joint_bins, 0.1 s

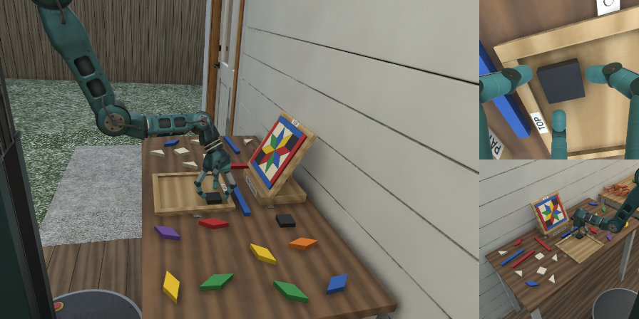R joints -6 14 77 -34 -68 -119, 503 -11 861, 0 -1 -100, -67 74 -1, 66, tips 0 -42 149, 36 21 149, -36 21 149. Torso joints 812. Base. Camera 226 -930 1431, 33 85 -42, 94 -32 9

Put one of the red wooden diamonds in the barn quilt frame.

132 126 136 131 126 121 94 128 132 124 124 126 122 132 126 122 128 128 128 128
